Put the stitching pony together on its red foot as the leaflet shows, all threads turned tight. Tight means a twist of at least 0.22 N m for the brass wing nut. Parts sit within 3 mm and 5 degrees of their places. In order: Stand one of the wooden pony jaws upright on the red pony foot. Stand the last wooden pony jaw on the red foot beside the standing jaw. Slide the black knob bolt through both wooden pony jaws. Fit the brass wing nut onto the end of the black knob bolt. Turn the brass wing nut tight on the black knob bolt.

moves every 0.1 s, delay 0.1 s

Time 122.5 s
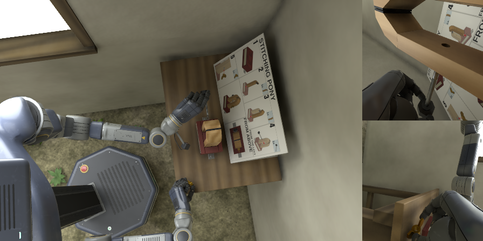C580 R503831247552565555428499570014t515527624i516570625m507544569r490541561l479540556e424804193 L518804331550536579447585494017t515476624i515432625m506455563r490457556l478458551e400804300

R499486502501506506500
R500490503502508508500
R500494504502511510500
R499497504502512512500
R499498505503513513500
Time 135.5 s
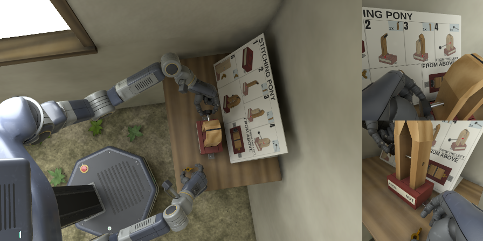C580 R505824261481587545587494548027t515518625i515576625m507543575r490540566l479539559e425804192 L521804314509573433401500486016t515475624i515433625m506455563r490457556l478458551e423792318

L499499497
L499499498
hold
hold
hold
L500499496
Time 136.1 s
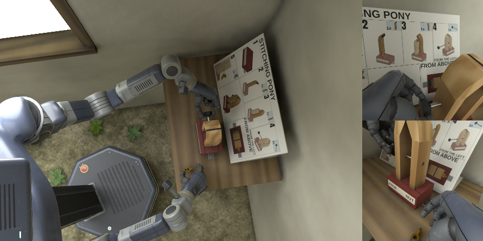C580 R505824261481587545587494548027t515518625i515576625m507543575r490540566l479539559e425804192 L521804313509573433401500486016t516475624i515433625m506455563r490457556l478458551e422792318

L500499492
L500499488501500500500
L501499487
L501500490
L500500494
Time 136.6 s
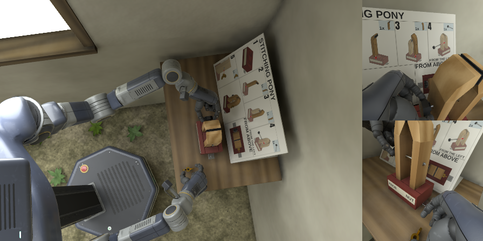C580 R505824261481587545587494548027t515518625i515576625m507543575r490540566l479539559e425804192 L522804308509574433401500486016t516475624i515433625m506455563r490457556l478458551e422793316

hold
hold
hold
R499499500500498498500t500506500i500496500
R499499500499496496500
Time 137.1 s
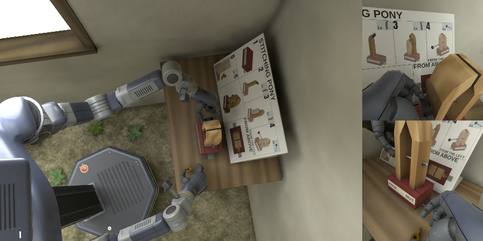C580 R505824261482587545587493549027t515518625i515576625m507543575r490540566l479539559e425804192 L522804307509574433401500486016t516475624i515433625m506455563r490457556l478458551e422793315

R499499501497493494500i500496500
R499498501495491492500t500504500i500496500
R499498501494489490500t500502499i500499500
R499498501494488489500t500507498i500494499m500500498r500500498l500500499
R499498501494487488500t500502500i500499500m499500500r500501500l500501500
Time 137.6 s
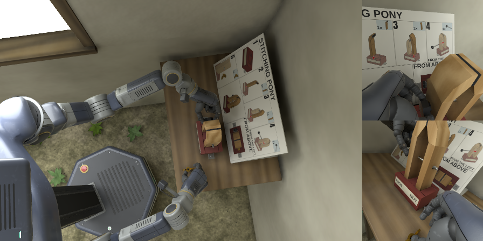C580 R505823262488593535576486563017t515525624i516570625m507543574r490540566l479539559e427805193 L522804307509574433401500486017t516475624i515433625m506455563r490457556l478458551e422793315

R499498501494487488500t500505499i500495499m500500499r500500499l500500499
R499498501494488489500t500497501i500500501m500500501r500500501l500500501
R498498502494488489500i499500500
R498498502494487489500
R499499501494487488500
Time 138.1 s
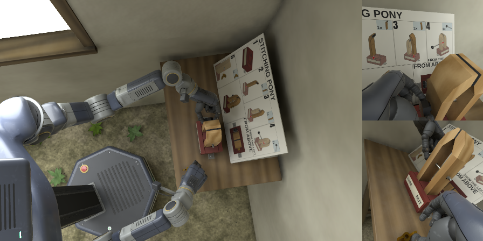C580 R505823262502598522555481582015t515526624i515568625m506543574r490540566l479539560e429805193 L522804307509574433401500486017t516475624i515433625m506455563r490457556l478458551e422793315

R499499501494487488500
R498499500494487489500
R498498500494488489500
R498499501494488489500
R498499501494487489500
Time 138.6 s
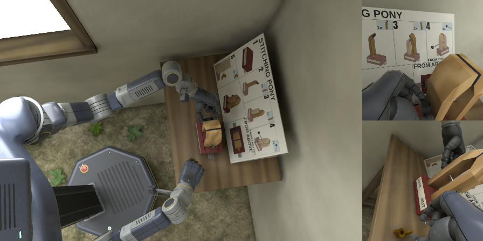C580 R506822262520597512528483594015t515525624i515568625m506543574r490540566l479539560e430805194 L522804307509574433401500486017t516475624i515433625m506455563r490457556l478458551e422793315

R499499500494487489500
R499499500494488488500
R498499501494488488500
R498500501494487489500
R498501500494488490500
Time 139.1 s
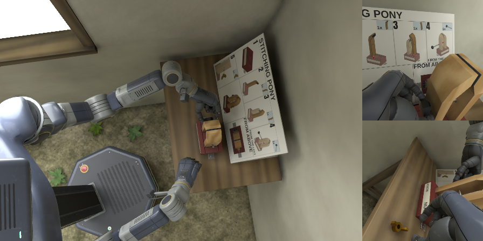C580 R506822263537593508504490599015t515525624i515568625m506543574r490540566l479539560e430805194 L522804307509574433401500486017t516475624i515433625m506455563r490457556l478458551e422793315

R499504499495490491500
R499506499497492493500
R499507500498495496500
R499506500499498498500
R499503499
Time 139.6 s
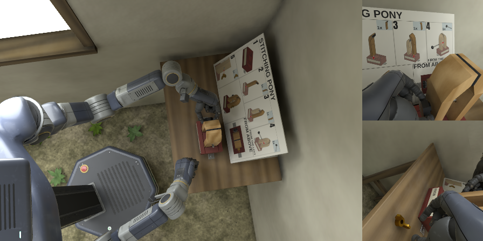C580 R506825263549587507486500599015t515525624i515568625m506543574r490540566l479539560e429805193 L522804307509574433401500486017t516475624i515433625m506455563r490457556l478458551e422793315

hold
hold
hold
R499503500t500505500i500496500
R499507500
R499511499t500505500
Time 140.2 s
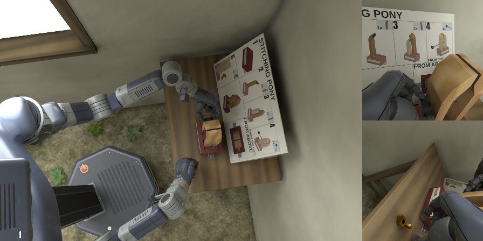C580 R506826263549587507486500599015t515526624i515568625m506543574r490540566l479539560e429805193 L522804307509574433401500486017t516475624i515433625m506455563r490457556l478458551e422793315

R499513499500500499500i500499500
R499512499t500506499i501495499m500500498r500500498l500500498
R499508500t500501500i500499500m499500500r500500501l501500500
R499503500t500505499i500495499m500500499r500500499l500500499
Rt500499500i500501500m500500501r500500501l500500501
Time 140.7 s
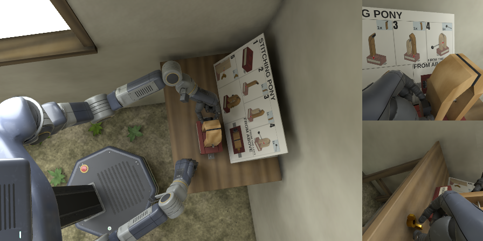C580 R506832263550586507485500599004t515533624i516562625m506543573r490540565l479539559e427805191 L522804307509574433401500486017t516475624i515433625m506455563r490457556l478458551e422793315

R499500499t500498500i500500501
hold
Rt500503501i500499501
Ri501494500
R500500500499501500500
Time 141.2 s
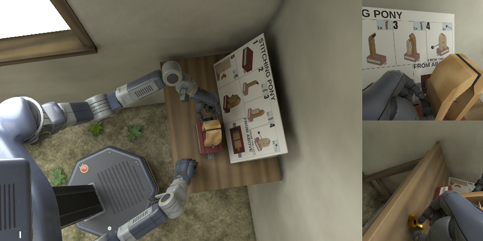C580 R506832263550586507485500599006t515532624i515563626m506543574r490540566l478539560e426804191 L522804307509574433401500486017t516475624i515433625m506455563r490457556l478458551e422793315

Rt500506500i501494500
R499499500500500500500t499506500i500494500
Rt500506500i500494500
Rt500503499i500496499
Rt501508497i501492497m500500499r500500499l501500499
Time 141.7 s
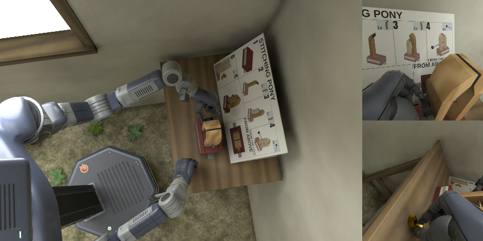C580 R506832263550587506486501599000t515539625i516556626m506543574r490540566l478539560e427805191 L522804307509574433401500486017t516475624i515433625m506455563r490457556l478458551e422793315

Rt501513495i502489495m500500497r500500497l501500497
Rt502516494i502490496
Ri502492496m500500497r500500497
Rt502515494i502492496m500500497r500500497l501500497
Rt502515495i501492496m500500497
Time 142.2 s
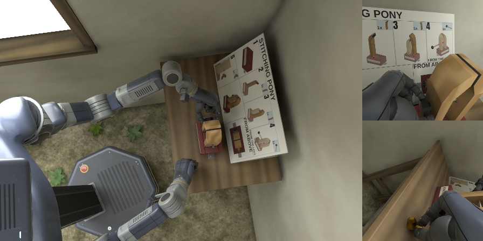C580 R506832263550587506486501599000t515538625i517551625m506543571r490540563l479539557e427805191 L522804307509574433401500486017t516475624i515433625m506455563r490457556l478458551e422793315

R499499499i501492496m500500497r500500497
R499496499i501492496m500500497r500500497l500500498
R499492499
R499487500i501493496m500500497r500501498l500501498
R499484500
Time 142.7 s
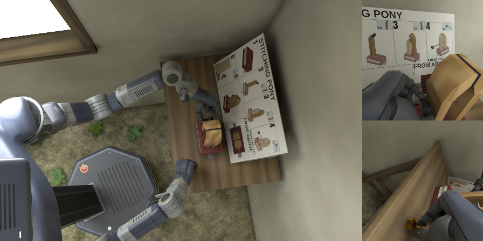C580 R506831263550587507486500599000t515538625i517551625m506543566r490540559l479539553e427805192 L522804307509574433401500486017t516475624i515433625m506455563r490457556l478458551e422793315

R499486500
R500490499t503513495i502489495m500501498r499501499l500501499
R499495499
hold
Rt502511496m500501499r500501499l500501499
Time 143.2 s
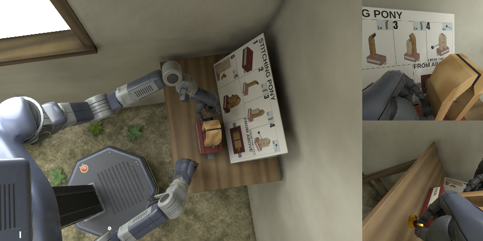C580 R506825263550586506486501599000t515541624i517555626m506544564r490541557l479541552e429805193 L522804307509574433401500486017t516475624i515433625m506455563r490457556l478458551e422793315

hold
Lt501480495
R501499500502501501500i501487495r500502499
R503497500505502503500
R505495499508504504500
R506495499511505506500
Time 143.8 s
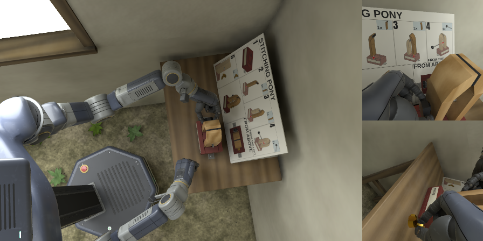C580 R507824263548587509488497599000t515541624i516555625m506545562r490543556l478542551e429805193 L522804307509574433401500486016t515475624i515432625m506455563r490457556l478458551e422793315

R506495500513506507500
R508494500515506507500
R508494500515506508500
R508494500515507508500
R508494500515507508500
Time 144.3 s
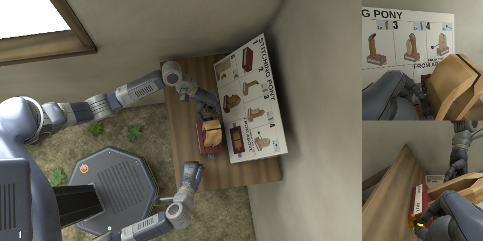C580 R511822264538588527501471596000t515541624i516555625m506545562r490543556l478542551e428805193 L522804307509574433401500486016t515475624i515432625m506455563r490457556l478458551e422793315

R508494499515507508500
R508494499515507508500
R507494500515507508500
R508494500515507508500
R508495500515507508500
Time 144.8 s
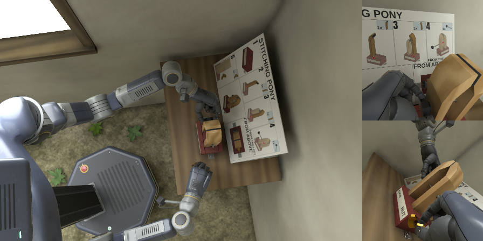C580 R515819264531584545517448584000t515541624i516555625m506545562r490543556l478542551e427805194 L522804307509574433401500486016t515475624i515432625m506455563r490457556l478458551e422793315

R507495500515507507500
R507495500515507507500
R507495500515507508500
R507495500515506508500
R507495501515506508500
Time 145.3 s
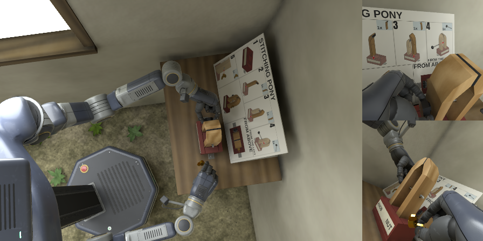C580 R520815265526570566539429559000t515541624i516555625m506545562r490543556l478542551e426805194 L522804307509574433401500486016t515475624i515432625m506455563r490457556l478458551e422793315

R508495501515507508500
R507495501515507508500
R506495501515507507500
R506495501515507507500
R506495500515507508500
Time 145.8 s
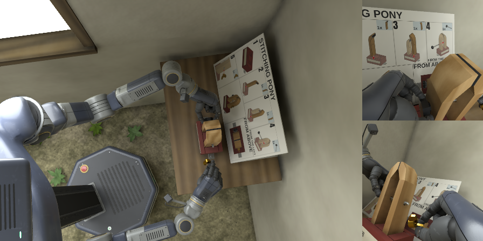C580 R525812266527552581555423531000t515541624i516555625m506545562r490543556l478542551e425804193 L522804307509574433401500486016t515475624i515432625m506455563r490457556l478458551e422793315

R506495501515507508500
R507495502515507508500
R506496504513506507500t504511496 Lt503480495i503518495
R503496507511505506500
R501497511508503504500
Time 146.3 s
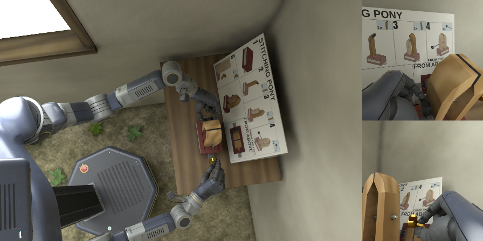C580 R529809268531532589569427502000t515541624i516555625m506545562r490543556l478542551e426804193 L522804307509574433401500486016t515475624i515432625m506455563r490457556l478458551e422793315

R499498513505502502500
R498498512
R498498509
R499499504
hold
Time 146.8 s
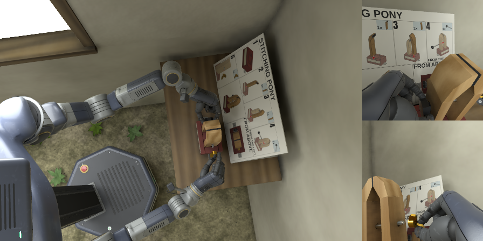C580 R529808274533526591572430494000t515541624i516554625m506545562r490543556l478542551e428805193 L522804307509574433401500486016t515475624i515432625m506455563r490457556l478458551e422793315

hold
R498499500499500502500
R498499500499500505500
R498499500498499507500
R498500500498499509500
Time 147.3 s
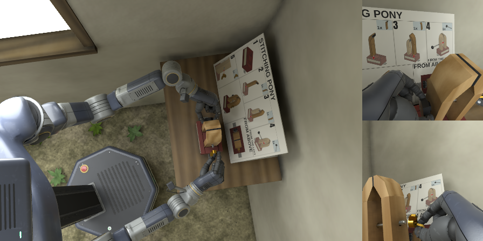C580 R529808275532528590574433494000t515541624i516554625m506545562r490543556l478542551e427805193 L522804307509574433401500486016t515475624i515432625m506455563r490457556l478458551e422793315

R498499500498500510500
R499499500498500510500
R499499500497499510500
R498500500497499510500
R498499500498500510500
